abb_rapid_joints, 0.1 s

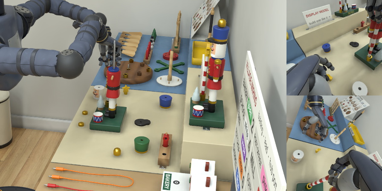R joints 95 18 -82 105 75 -65 33, 470 100 234, 4 3 -100, 53 84 4, 2, tips 15 39 124, 23 55 125, 5 56 125, -10 43 56, -22 42 51. L joints 69 88 -76 114 109 -44 5, 453 307 142, -14 -42 -90, -95 33 -1, 46, tips 15 -5 124, 15 -88 125, 6 -43 74, -10 -40 66, -22 -39 59. Torso joints 648. Base. Camera 668 -1728 953, -2 90 -42, 100 5 5
T_ROB_R: MoveAbsJ [94.8,17.8,-81.9,105.0,75.3,-64.6,33.4], vmax, fine, tool0;
T_ROB_R: g_MoveTo 2.0;
T_ROB_R: Set_thumb [15.0,38.7,124.4];
T_ROB_R: Set_index [23.2,55.5,125.0];
T_ROB_R: Set_middle [5.5,55.9,124.7];
T_ROB_R: Set_ring [-10.4,43.1,55.7];
T_ROB_R: Set_little [-22.0,41.7,50.7];
T_ROB_L: MoveAbsJ [69.4,88.0,-76.2,114.3,109.3,-44.3,5.4], vmax, fine, tool0;
T_ROB_L: g_MoveTo 46.0;
T_ROB_L: Set_thumb [14.8,-4.7,124.3];
T_ROB_L: Set_index [15.1,-88.4,125.3];
T_ROB_L: Set_middle [6.5,-43.1,74.0];
T_ROB_L: Set_ring [-9.8,-40.3,66.0];
T_ROB_L: Set_little [-21.6,-38.9,59.4];
Set_torso [648.5];
Set_base [0.0,0.0,0.0];

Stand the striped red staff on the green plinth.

T_ROB_R: MoveAbsJ [94.2,17.9,-82.3,105.4,74.4,-64.2,33.8], vmax, fine, tool0;
T_ROB_R: g_MoveTo 0.0;
T_ROB_R: Set_thumb [15.6,51.6,120.1];
T_ROB_R: Set_index [21.5,48.1,122.1];
T_ROB_R: Set_middle [6.0,49.3,121.9];
T_ROB_R: Set_ring [-10.6,43.4,55.5];
T_ROB_R: Set_little [-21.5,41.6,50.6];
T_ROB_L: g_MoveTo 46.2;
T_ROB_L: Set_thumb [14.7,-4.1,124.3];
T_ROB_L: Set_index [15.2,-88.5,125.3];
T_ROB_L: Set_middle [6.5,-43.1,74.1];
T_ROB_L: Set_ring [-9.9,-40.6,65.2];
T_ROB_L: Set_little [-21.4,-38.9,59.5];
